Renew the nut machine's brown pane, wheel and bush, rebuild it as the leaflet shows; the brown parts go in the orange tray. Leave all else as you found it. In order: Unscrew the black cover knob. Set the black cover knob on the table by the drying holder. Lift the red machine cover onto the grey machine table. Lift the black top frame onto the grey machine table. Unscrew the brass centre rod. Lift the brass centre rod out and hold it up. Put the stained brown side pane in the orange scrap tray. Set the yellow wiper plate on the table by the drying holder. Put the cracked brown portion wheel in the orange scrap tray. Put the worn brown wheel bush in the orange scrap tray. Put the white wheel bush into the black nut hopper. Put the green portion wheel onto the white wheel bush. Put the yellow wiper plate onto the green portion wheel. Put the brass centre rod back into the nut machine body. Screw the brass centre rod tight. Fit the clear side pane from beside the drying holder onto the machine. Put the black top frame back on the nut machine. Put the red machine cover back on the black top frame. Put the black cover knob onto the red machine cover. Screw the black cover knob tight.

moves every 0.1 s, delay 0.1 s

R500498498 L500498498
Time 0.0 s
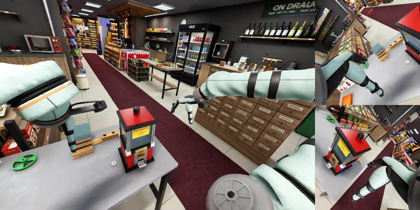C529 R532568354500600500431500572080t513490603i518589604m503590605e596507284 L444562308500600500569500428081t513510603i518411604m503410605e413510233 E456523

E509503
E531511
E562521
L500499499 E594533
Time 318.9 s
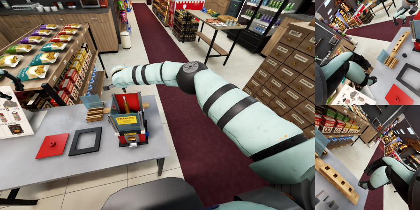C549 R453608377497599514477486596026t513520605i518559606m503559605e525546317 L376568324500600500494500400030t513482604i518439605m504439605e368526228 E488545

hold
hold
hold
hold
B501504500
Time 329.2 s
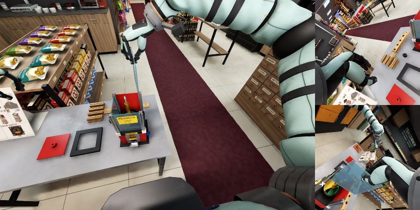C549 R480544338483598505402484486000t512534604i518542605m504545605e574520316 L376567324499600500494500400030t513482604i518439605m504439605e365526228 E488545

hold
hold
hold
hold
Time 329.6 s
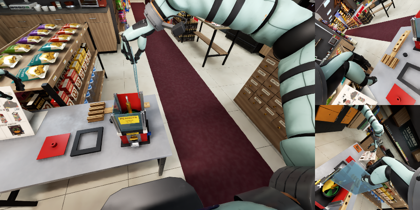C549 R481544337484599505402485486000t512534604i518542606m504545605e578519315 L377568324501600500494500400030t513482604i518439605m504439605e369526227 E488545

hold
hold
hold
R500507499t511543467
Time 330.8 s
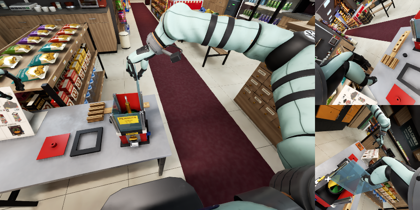C549 R481560338484598505402484486000t513534604i518542606m504545605e579528317 L376567324500600500494500400030t513482604i518439605m504439605e367526227 E488545

hold
hold
hold
hold
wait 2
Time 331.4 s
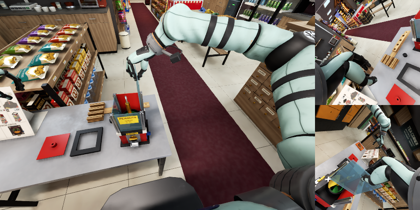C549 R481561338484599505402484486000t513534604i518542606m504545605e579528317 L376567324500600500494500400030t513482604i518439605m504439605e368526228 E488545

R502499499501503499500
R503500498502506499500
R503500498502506499500
R502501498502506499500
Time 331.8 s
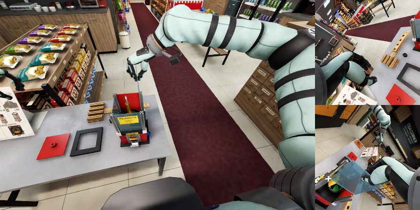C549 R481561338485599508401486491000t513534604i518542606m504545605e580527316 L376567324500600500494500400030t513482604i518439605m504439605e368526227 E488545

R502502498501504499500e500493498
R502501499
R501502499
R501503499
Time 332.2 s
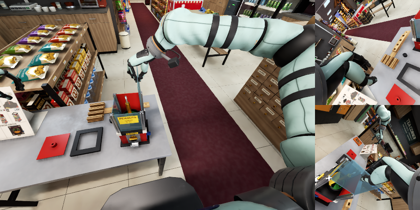C549 R482562338487599510401487496000t513534604i518542606m504545605e580524316 L376567324500600500494500400030t513482604i518439605m504439605e368526228 E488545

R502502498
hold
R501500500499500500500
R501501502497500500500
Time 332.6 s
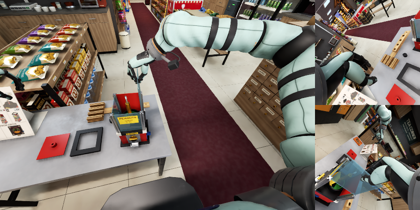C549 R482564337487599509401487496000t513534604i518542606m504545605e581525316 L376567324500600500494500400030t513482604i518439605m504439605e368526228 E488545

R501502503496500500500
R500501503497500499500
R501501502498500499500
R501501500499500500500
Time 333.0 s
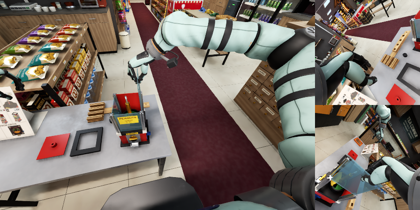C549 R481565339488599504401488496000t513534604i518542606m504545605e579526316 L376567324500600500494500400030t513482604i518439605m504439605e368526227 E488545

R501500500
hold
hold
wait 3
R502504499499500500500
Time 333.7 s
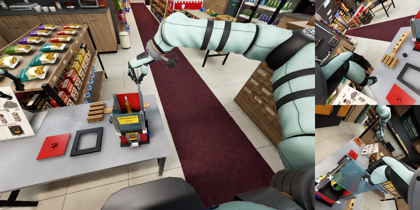C549 R481566339488599503401488497000t513534604i518542606m504545605e579527317 L376567324500600500494500400030t513482604i518439605m504439605e368526228 E488545

R502509500
R501512500499500501500
R501515500
R501519499
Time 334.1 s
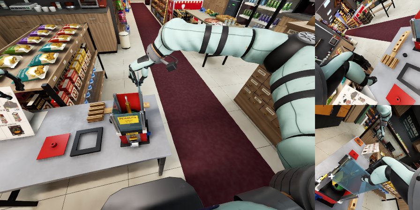C549 R481569340487599502401487497000t513534604i518542606m504545605e579530317 L376567324500600500494500400030t513482604i518439605m504439605e368526228 E488545

R501521499
R502522499
R502521499
R501521499
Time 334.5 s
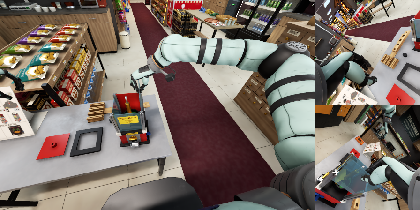C549 R481579340487599502401487497000t513534604i518542606m504545605e579535318 L376567324500600500494500400030t513482604i518439605m504439605e368526227 E488545

R501522499
R501522499e497511502
R501521498i496468477m500487492e499510501
R502519498e498510501
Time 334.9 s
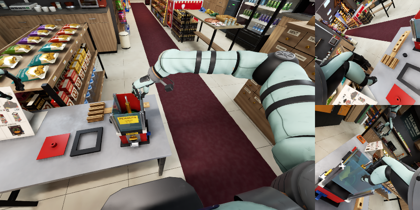C549 R481590340487599502401487497000t513534604i518542606m504545605e579540319 L376567324500600500494500400030t513482604i518439605m504439605e367526227 E488545

R502517499
R501512499m499485491
R501508499
R501504499
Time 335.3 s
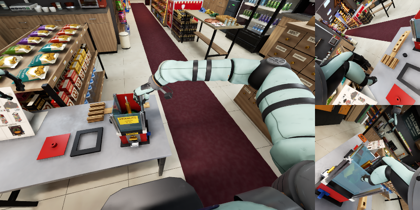C549 R481598340487599502401487497000t513534604i518542605m505544604e578545319 L376568324500600500494500400030t513482604i518439605m504439605e367526228 E488545

Rm500487492
hold
hold
Rt506526488i498482491m501493497 L505507497500499500500t500503500i500497500m500497500
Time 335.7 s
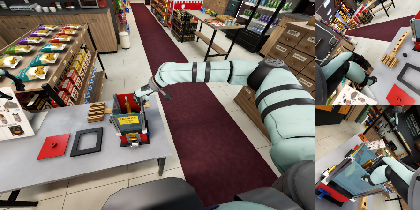C549 R481599340487599502401487497000t513534604i518542605m503544604e578545319 L376568324500600500494500400030t513482604i518439605m504439605e368526228 E488545

Rt501500500i500499500m501500500 L508519495500498500500
Rt500499500i500501500m500501500 L512531492500497500500
R501498499t500499500i500501500m500502500 L515542489500496500500
Rt500499499i500502499m500502499 L517550488500495500500
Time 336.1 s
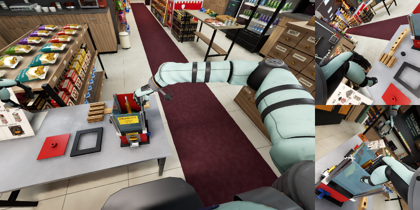C549 R481599340487599502401487497001t513531605i518544606m504546605e578545319 L380579322500600500498500400036t513485604i518436605m503437605e367527226 E488545

R501496499t501499499i500502499m500503499 L519553488500494500500
R501489499t501493499i500511499m500508500 L520554487500494500500
R503481500500501500500t500490500i500513500m500510501 L520555487501495500500
R509474502499504499500t500492500i500510500m500507501 L519554487501495500500
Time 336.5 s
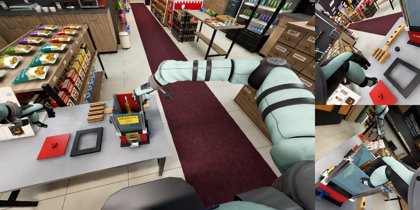C549 R481596340487599502401487497011t513528604i518550605m504552604e578544319 L388603316500600499507499400036t513485604i518436605m503436605e366533227 E488545

R518469505499509498500i500504500 L519554487500494500500
R532472511499516498500t500499500 L519554487500494501500
R544477516498521498500 L519554488501495501500
R549479518498524497500 L518551489501495500500e503539513
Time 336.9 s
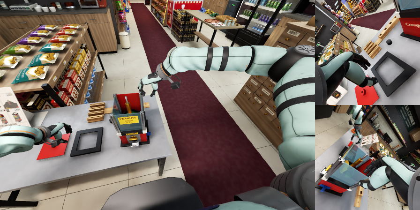C549 R492585344490599503402490516022t513522604i518557605m504556605e586535316 L396629311500600500515499401036t513485604i518436605m503436605e365545232 E488545

R550481518498525496500e527476478 L514546491500495500500e505536512
R550481518497525496500e524478478 L508536494e505529508
R548480518497524496500 L503524497
R545481517498522496500 L501512499
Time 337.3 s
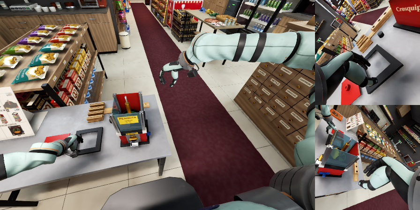C549 R514576352495600501414495551022t513522604i518557605m504557605e598525306 L401647308501600499520499402036t513485604i518436605m503436605e366561237 E488545

R540484515499520497500
R531488511499516498500
R521491507499511498500
R511494504
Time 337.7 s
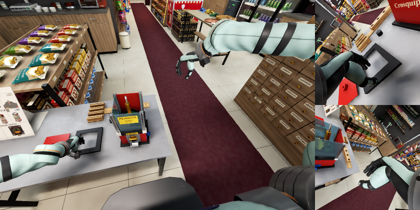C549 R529571358499600500431499573022t513522604i518557605m504557605e605521299 L401650308500600500520500402036t513485604i518436605m503436605e367563237 E488545

R503497501500502499500
hold
hold
hold
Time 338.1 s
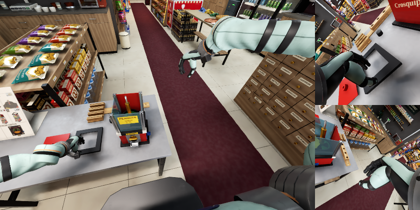C549 R531570359500600499434500575022t513522604i518557605m504557605e606520298 L401650308500600500520500402036t513485604i518436605m503436605e367563237 E488545

hold
L500499499
L499499500
hold
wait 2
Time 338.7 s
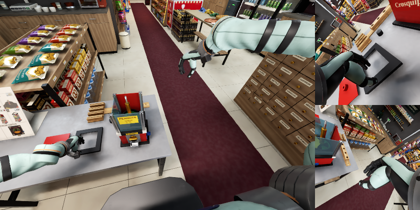C549 R531570359500600500434500575022t513522604i518557605m504557605e605520298 L400650308500600500520500402036t513485604i518436605m503436605e367563237 E488545

L501507498
L501516497501500500500
L502521498
L501522499
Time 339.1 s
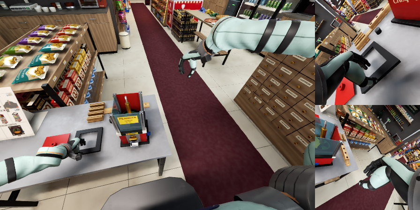C549 R531570359500600500434500575022t513522604i518557605m504557605e605520298 L401655308500600500520500402036t513485604i518436605m503436605e367566237 E488545

L501518498
L501512498
L500506499500500501500
hold
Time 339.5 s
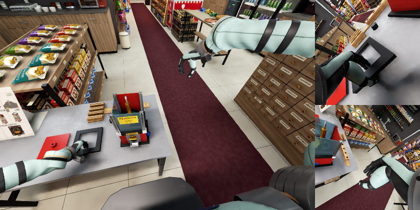C549 R531570359500600500434500575022t513522604i518557605m504557605e605520298 L401662308500600500520500402036t513485604i518436605m503436605e370573237 E488545

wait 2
L500498499t500495500i500504500m500505500
hold
Lt500495500i500504500m500505500
Lt500496500i500504500m500505500
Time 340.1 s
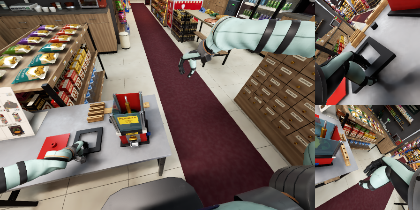C549 R531570359500600500434500575022t513522604i518557605m504557605e605520298 L401662308500600500520500402030t513482604i518439605m504440605e370573238 E488545

Lt500497500m500505500
Lt500497500i500503500m500505500
Lt500501500i500503500m500500499
Li500503500m500499499
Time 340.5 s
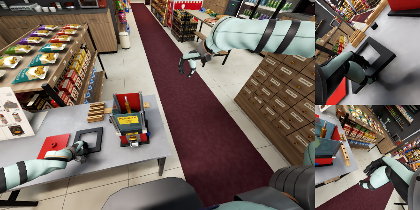C549 R531570359500600500434500575022t513522604i518557605m504557605e605520298 L401662308500600500520500402023t513479605i518444605m503444606e370573238 E488545

Li500504501m500499500
Lt500497500i499500500m500501500
Lt500493499i500502499m500503500
Lt500489498i500504498m500504499
L500496500t500491498
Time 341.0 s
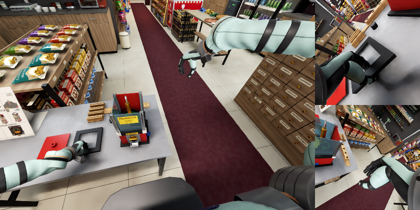C549 R531570359500600500434500575022t513522604i518557605m504557605e605520298 L401662308500600500520500402022t513479604i518445605m503444605e370573238 E488545

L500491500t501491498i500506499m500504499
L500484499
L500478499e495483501
L501470500m500505498
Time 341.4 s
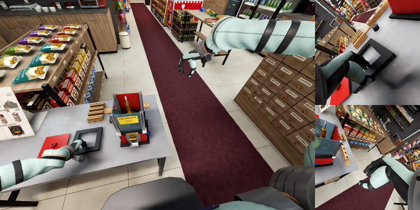C549 R531570359500600500434500575022t513522604i518557605m504557605e605520298 L401658308500600500520500402021t513478604i518444606m503444606e369571237 E488545

L503462500
L506456501
L510451502500501500500
L513449502
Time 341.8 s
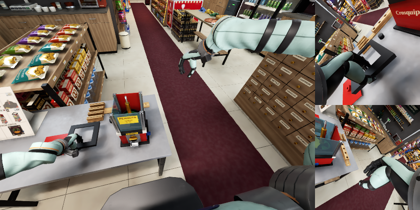C549 R531570359500600500434500575022t513522604i518557605m504557605e606520298 L402641308500600500520500402021t513478604i518444606m503444605e366560236 E488545

L515448502500501500500
L515448503e500472503
L514448503500501500500
L515448503
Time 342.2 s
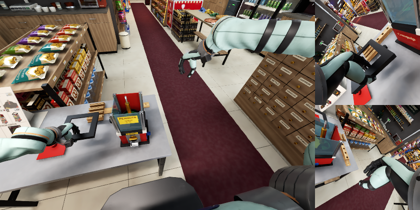C549 R531570359500600500434500575022t513522604i518557605m504557605e605520298 L409619310500600500519501402021t513478604i518445606m503445605e365548236 E488545

L516448502500501499500
L516448502
L518449503500501500500
L523452505
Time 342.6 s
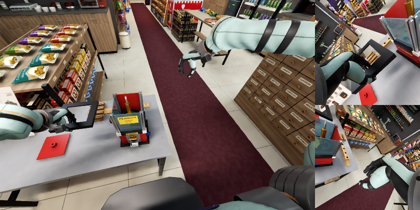C549 R531570359500600500434500575022t513522604i518557605m504557605e605520298 L415597311500600500518500402021t513478604i518445606m503445605e366537236 E488545

L530455506500501500500
L536461508500502500500
L542470509e518487542
L547479509
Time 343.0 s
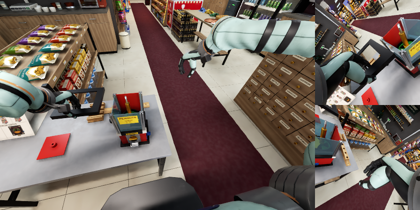C549 R531570359500600500434500575022t513522604i518557605m504557605e605520298 L429579314500600500516500401021t513478604i518445606m503445605e370531246 E488545

L550485510501501500500
L551490510
L551494509500501500500
L549498508
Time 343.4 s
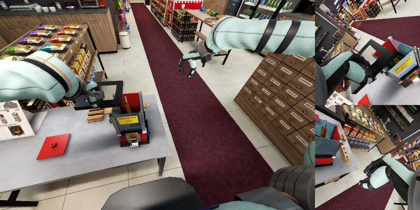C549 R531570359500600500434501575022t513522604i518557605m504557605e605520298 L451574319500600500515500401021t513478604i518445606m503445605e382526267 E488545

L544503507501501499500
L531513505t499492498
L514524502
L502529499
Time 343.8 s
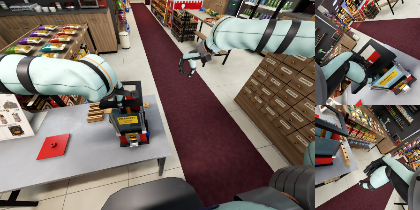C549 R531570359500600500434500575022t513522604i518557605m504557605e605520297 L467578322500600500514500401021t513478604i518445606m503445605e397525282 E488545

L498527498
L498518498
L499507498
hold
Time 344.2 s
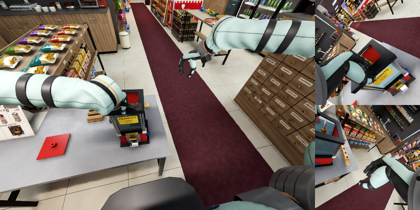C549 R531570359500600500434500575022t513522604i518557605m504557605e605520297 L468589322500600500514500401021t512478604i518445606m503445605e398533285 E488545

hold
hold
hold
Lt502491498i499506498
hold
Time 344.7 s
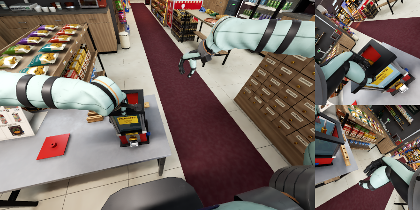C549 R531570359500600500434500575022t513522604i518557605m504557605e605520297 L468589322500600500514500401021t512478604i518445606m503445605e398533285 E488545

hold
L500498499
L500498499501500500500
L499500498504500500500
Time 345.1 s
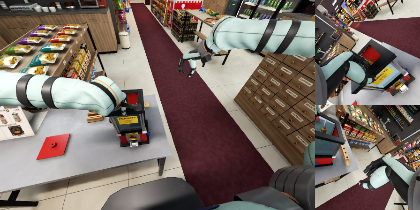C549 R531570359500600500434500575022t513522604i518557605m504557605e605520297 L468589322500600500514500401021t513478604i518445605m503445605e398533285 E488545

L498502498506500499500
L498502498507500498500
L499502497507499498500
L499503497t500492498
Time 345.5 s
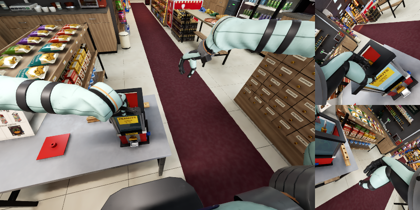C549 R531570359500600500434500575022t513522604i518557605m504557605e605520297 L467590322502600508514507401021t513478604i518445605m503445605e397535284 E488545

L500504498
L500503499
L500503499
L499503499
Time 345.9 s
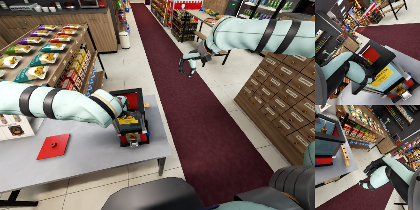C549 R531570359500600500434500575022t513522604i518557605m504557605e605520298 L468592322503599511515510402021t513478604i518445605m503445605e397537285 E488545

L499502499
L499501498
hold
hold
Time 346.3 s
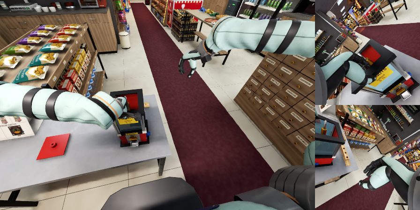C549 R531570359500600500434500575022t513522604i518557605m504557605e605520297 L467594322503599511515510402021t513478604i518445605m503445605e397538285 E488545

L500498499
hold
hold
hold
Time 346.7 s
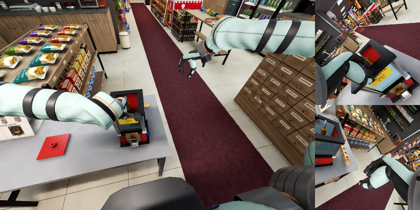C549 R531570359500600500434500575022t513522604i518557605m504557605e605520297 L467594322503599511515510402021t513478604i518445605m503445605e397538285 E488545

hold
hold
L499498498
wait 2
L499499499t500493499i500505499
Lt500497499i500502499m500502499
Lt500501500i500499500m500499500
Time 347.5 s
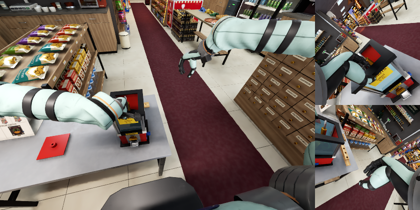C549 R531570359500600500434500575022t513522604i518557605m504557605e605520297 L467594322503599511515510402021t513478604i518445605m503445605e396538285 E488545

Lt500501500
Lt500502500i500498500m500498500
Lt500502500i500498500m500498500
Lt500504500i500495500m500495500
Lt500504500i500494500m500494500
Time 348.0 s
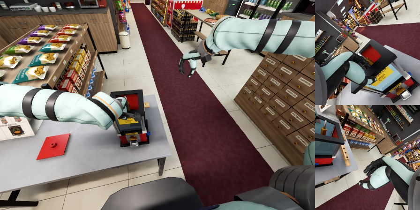C549 R531570359500600500434500575022t513522604i518557605m504557605e605520298 L467594322502599511515510402026t512481604i518443605m503443605e396538285 E488545

hold
hold
hold
hold
hold
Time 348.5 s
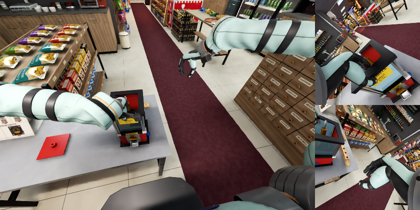C549 R531570359500600500434500575022t513522604i518557605m504557605e605520298 L467594322502599511515511402035t512485604i518437605m503437605e396538285 E488545

L499498498
L499497498
L500490499
L500481499
L496469499500501499500
